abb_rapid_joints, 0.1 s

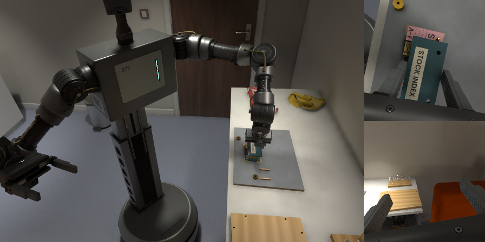R joints -11 50 60 131 -63 11 -113, 433 -450 1304, 87 49 -7, 49 -83 27, 110. L joints 91 28 -128 89 -73 5 99, 472 361 936, -24 28 -93, 76 65 0, 56. Torso joints 874. Base. Camera 974 -445 1778, -64 48 -60, 64 77 -7
T_ROB_R: MoveAbsJ [-10.5,49.6,59.8,131.0,-62.8,10.5,-113.3], vmax, fine, tool0;
T_ROB_R: g_MoveTo 110.0;
T_ROB_L: MoveAbsJ [90.6,28.5,-128.4,88.6,-73.5,5.4,99.4], vmax, fine, tool0;
T_ROB_L: g_MoveTo 55.9;
Set_torso [874.1];
Set_base [0.0,0.0,0.0];

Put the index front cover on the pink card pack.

T_ROB_L: MoveAbsJ [90.7,29.3,-128.4,89.7,-73.4,4.9,99.6], vmax, fine, tool0;
T_ROB_L: g_MoveTo 46.0;
